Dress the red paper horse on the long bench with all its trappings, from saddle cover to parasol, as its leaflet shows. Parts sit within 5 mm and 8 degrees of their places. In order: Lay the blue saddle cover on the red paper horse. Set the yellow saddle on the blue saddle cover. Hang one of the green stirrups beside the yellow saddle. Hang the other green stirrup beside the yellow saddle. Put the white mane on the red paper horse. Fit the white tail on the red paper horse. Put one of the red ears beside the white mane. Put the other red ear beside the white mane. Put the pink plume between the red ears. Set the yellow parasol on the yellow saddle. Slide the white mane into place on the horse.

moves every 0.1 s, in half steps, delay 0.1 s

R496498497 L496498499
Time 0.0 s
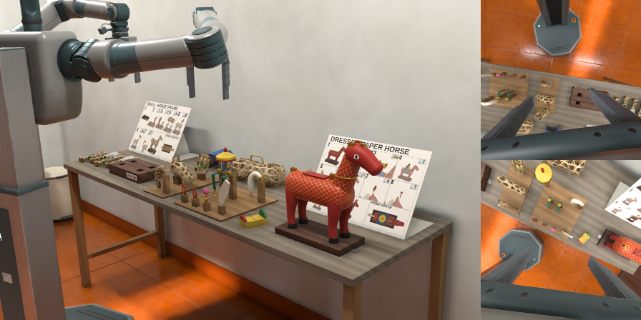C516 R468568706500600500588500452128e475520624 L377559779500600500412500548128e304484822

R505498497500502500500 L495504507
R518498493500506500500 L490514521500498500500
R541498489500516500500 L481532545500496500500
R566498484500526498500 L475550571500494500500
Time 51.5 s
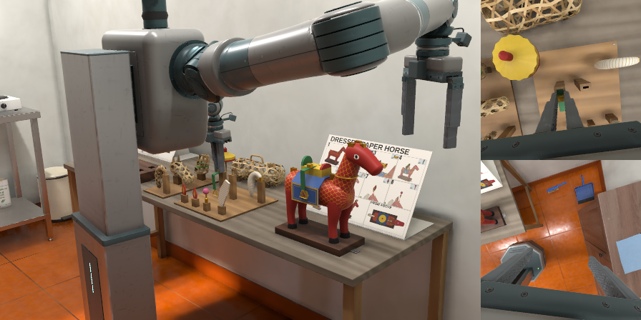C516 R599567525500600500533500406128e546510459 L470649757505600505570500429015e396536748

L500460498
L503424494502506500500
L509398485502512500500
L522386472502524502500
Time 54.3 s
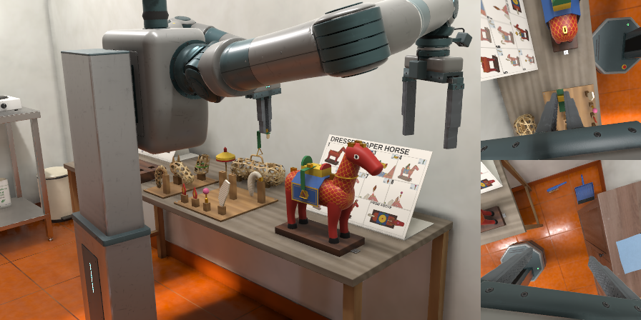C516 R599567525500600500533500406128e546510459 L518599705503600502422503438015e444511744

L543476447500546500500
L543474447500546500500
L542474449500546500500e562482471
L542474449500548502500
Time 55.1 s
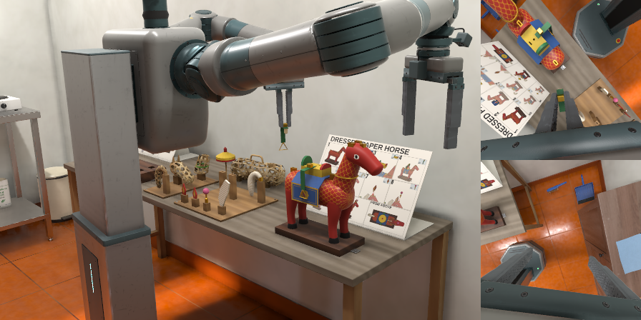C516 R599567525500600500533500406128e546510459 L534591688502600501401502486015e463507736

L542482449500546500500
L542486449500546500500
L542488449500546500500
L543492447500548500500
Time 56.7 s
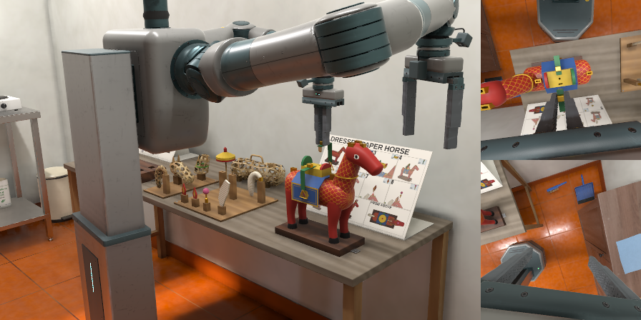C516 R599567525500600500533500406128e546510459 L561603659500600500431500572015e496519712

L496546499
L496530499
hold
hold
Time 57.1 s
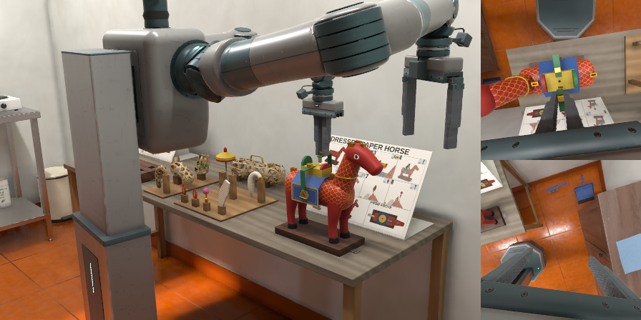C516 R599567525500600500533500406128e546510459 L560609658500600500431500572015e497523712

hold
hold
hold
L498498502
hold
L496498501
L496498501
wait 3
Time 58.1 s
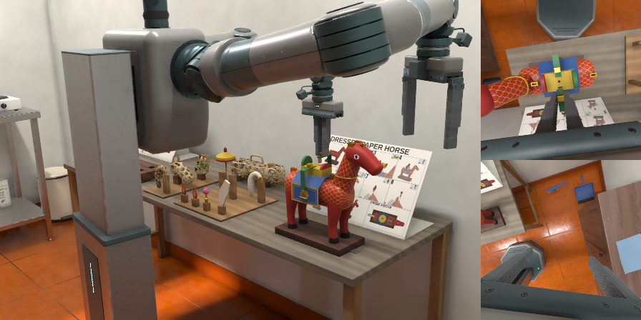C516 R599567525500600500533500406128e546510459 L560610659500600500431500572015e497523712

L496498499498500502500
L494500499497500504500
L494504499
L494508499
L496510499e503504496
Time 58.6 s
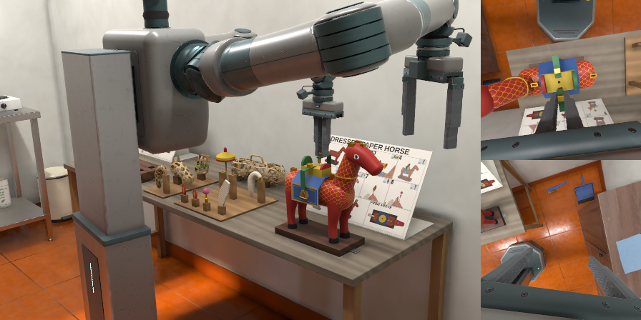C516 R599567525500600500533500406128e546510459 L560610658499600499431500572015e497523712

L496510501e503502496
L498510502
L498510502
L498512500
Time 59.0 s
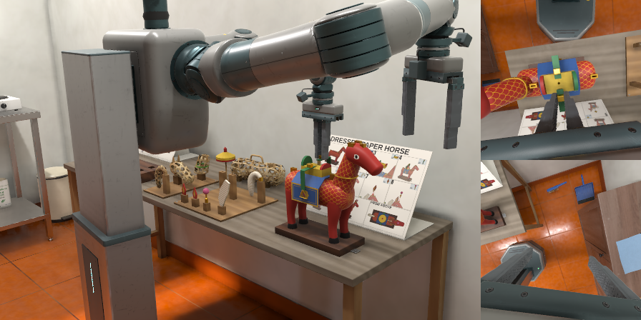C516 R599567525500600500533500406128e546511459 L560612658499600499431500572015e497524712

L496512499
L496510499
L496510501
L498510502
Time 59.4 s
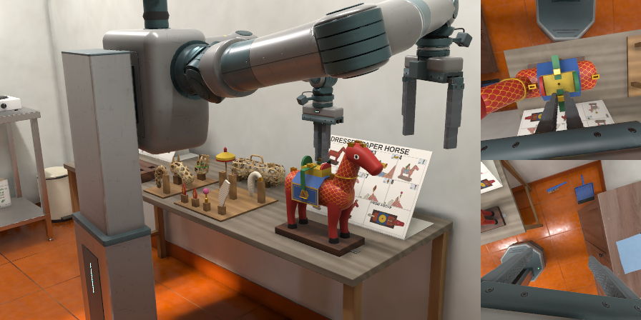C516 R599567525500600500533500406128e546511459 L560614658499600499431500572015e497525712

L498510502
hold
hold
L498502500500500500512
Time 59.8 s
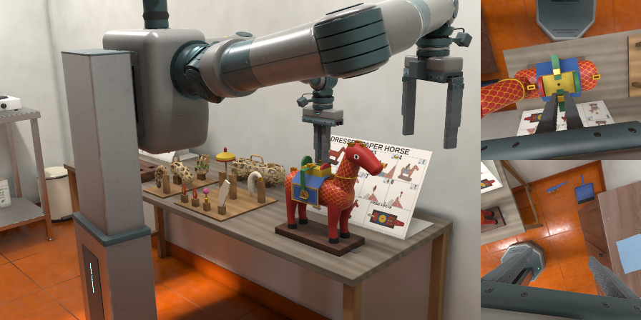C516 R599567525500600500533500406128e546511459 L560616658499600499431500572015e497526712

hold
hold
hold
L496494499
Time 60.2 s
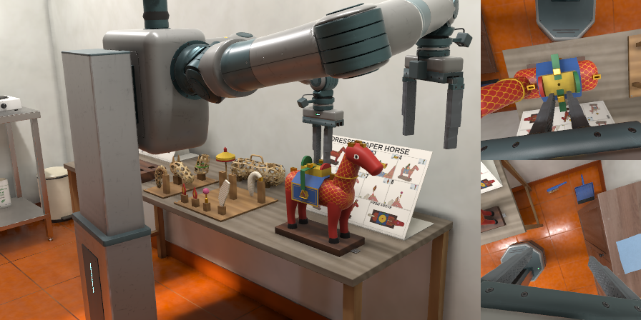C516 R600567525500600500533500406128e546511459 L560616658498600499431500572027e497527712

L496478499
L493460503500498498500
L480438510500490498500
L461428521500480500500
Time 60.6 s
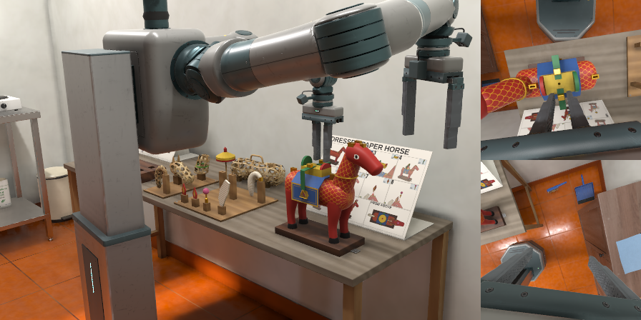C516 R599567525500600500533500406128e546511459 L560612658499600499430500571027e497525712

L439442533502470500500
L423468542502460502500
L413492549502456502500
L411504552502454502500e439488554
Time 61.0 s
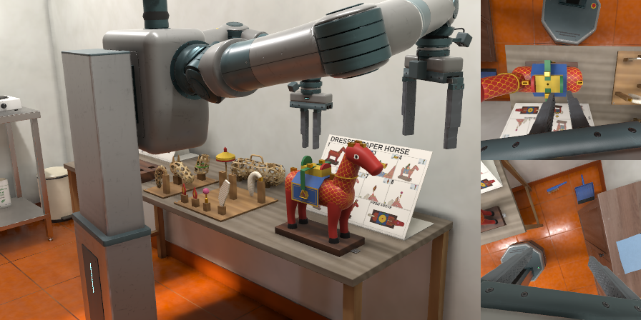C516 R599567525500600500533500406128e546511459 L548604665499600500416499554027e487517721

L411512552502452502500
L409518550504452503500
L409526550504452501500
L409532550504454501500
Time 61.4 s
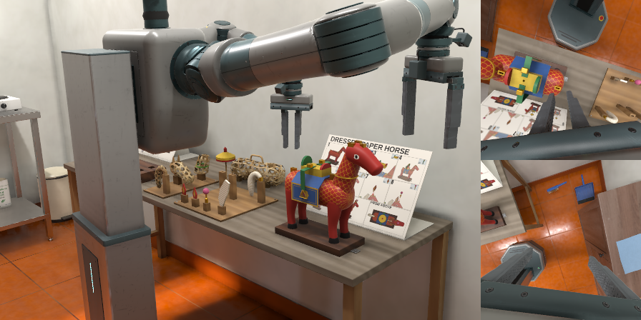C516 R599567525500600500533500406128e546510459 L533607674498600501404498529027e475517730

L409538552504454501500
L409542550502452502500e433518540
L409544550502452502500
L411544550502452500500
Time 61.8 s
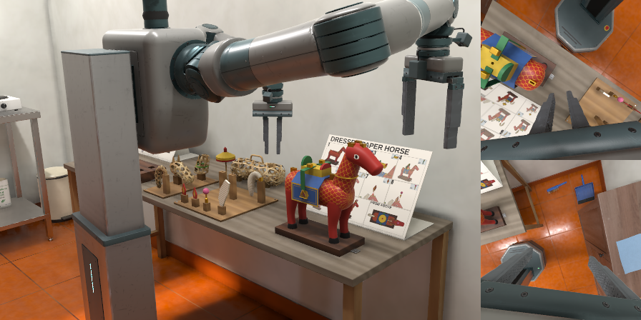C516 R599567525500600500533500406128e546510459 L518614682497600502400497500027e463520738

L411544550504454501500
L409542550504454501500
L409542550504454501500
L409544550504452499500
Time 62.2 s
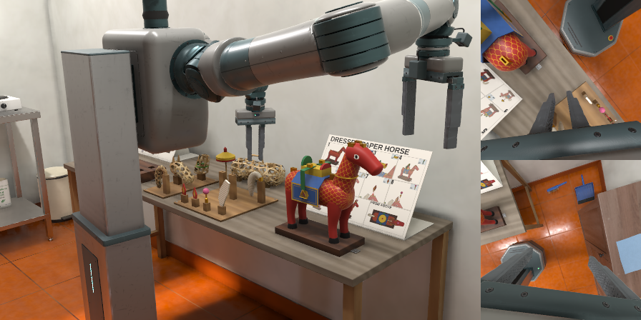C516 R599567525500600500533500406128e546510459 L505621690497600503403497476027e452523743

L409544552504452499500e408530525
L409544550504452499500e410524522
L409544550504454501500e407526517
L413542549504454499500e406528513
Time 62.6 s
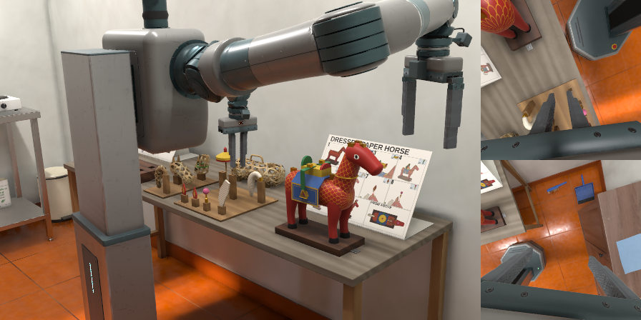C516 R599567525500600500533500406128e546510459 L489629698496600505414499450027e436529748

L427534541504462499500
L443526532504470499500
L466514518502482500500
hold
